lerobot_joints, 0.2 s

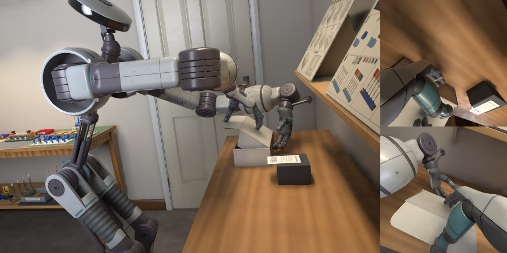R joints 116 17 -96 112 62 -77 110, 599 196 168, -22 26 -94, 97 -6 -24, 119, tips 21 -14 152, 30 130 153, 6 130 155. L joints 76 36 -41 70 97 -103 101, 754 180 91, -35 -92 -18, 10 -22 97, 69, tips 21 -13 153, 30 -102 155, 5 -102 155. Torso joints 449. Base. Camera 706 -1168 495, -24 94 -23, 97 22 -13
{"right_j1.pos": 116.4, "right_j2.pos": 16.6, "right_j3.pos": -96.5, "right_j4.pos": 111.9, "right_j5.pos": 62.0, "right_j6.pos": -77.2, "right_j7.pos": 109.5, "right_grip.pos": 100, "right_thumb_x.pos": 21.2, "right_thumb_y.pos": -14.2, "right_thumb_z.pos": 151.6, "right_index_x.pos": 30.4, "right_index_y.pos": 129.7, "right_index_z.pos": 153.3, "right_middle_x.pos": 5.9, "right_middle_y.pos": 130.1, "right_middle_z.pos": 154.5, "left_j1.pos": 76.2, "left_j2.pos": 35.8, "left_j3.pos": -41.4, "left_j4.pos": 69.8, "left_j5.pos": 96.6, "left_j6.pos": -103.4, "left_j7.pos": 100.8, "left_grip.pos": 58, "left_thumb_x.pos": 21.3, "left_thumb_y.pos": -13.2, "left_thumb_z.pos": 153.2, "left_index_x.pos": 30.0, "left_index_y.pos": -102.0, "left_index_z.pos": 154.7, "left_middle_x.pos": 5.5, "left_middle_y.pos": -102.5, "left_middle_z.pos": 154.8, "t1.pos": 448.8, "forward.pos": 0.0, "left.pos": 0.0, "turn_left.pos": 0.0}

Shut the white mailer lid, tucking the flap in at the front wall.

{"right_j1.pos": 116.3, "right_j2.pos": 15.2, "right_j3.pos": -100.8, "right_j4.pos": 118.0, "right_j5.pos": 49.1, "right_j6.pos": -80.1, "right_j7.pos": 118.4, "right_grip.pos": 100, "right_thumb_x.pos": 21.4, "right_thumb_y.pos": -14.2, "right_thumb_z.pos": 152.2, "right_index_x.pos": 30.3, "right_index_y.pos": 129.0, "right_index_z.pos": 153.5, "right_middle_x.pos": 6.0, "right_middle_y.pos": 130.0, "right_middle_z.pos": 153.7, "left_j1.pos": 76.5, "left_j2.pos": 35.7, "left_j3.pos": -41.4, "left_j4.pos": 69.8, "left_j5.pos": 96.7, "left_j6.pos": -103.6, "left_j7.pos": 101.0, "left_grip.pos": 58, "left_thumb_x.pos": 21.3, "left_thumb_y.pos": -13.3, "left_thumb_z.pos": 153.3, "left_index_x.pos": 30.0, "left_index_y.pos": -102.2, "left_index_z.pos": 154.8, "left_middle_x.pos": 5.5, "left_middle_y.pos": -102.2, "left_middle_z.pos": 154.7, "t1.pos": 447.8, "forward.pos": -0.2, "left.pos": 0.2, "turn_left.pos": 0.0}
